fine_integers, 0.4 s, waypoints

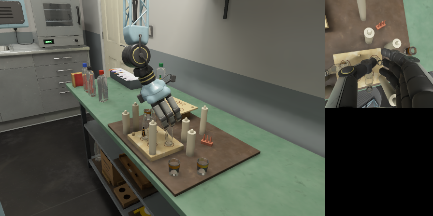R 494 -407 145, 26 -36 -90, -54 -82 17, 11, tips 0 -18 175, 30 14 177, 0 17 178, -30 12 177. Base. Camera -187 -835 550, 76 51 -40, 57 -82 2
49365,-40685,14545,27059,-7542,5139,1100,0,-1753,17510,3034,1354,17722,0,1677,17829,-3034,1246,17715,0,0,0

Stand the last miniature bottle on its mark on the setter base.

49359,-40678,14528,27044,-7478,5106,1291,0,-1871,17526,3034,1454,17723,0,1791,17835,-3034,1346,17715,-31,0,2
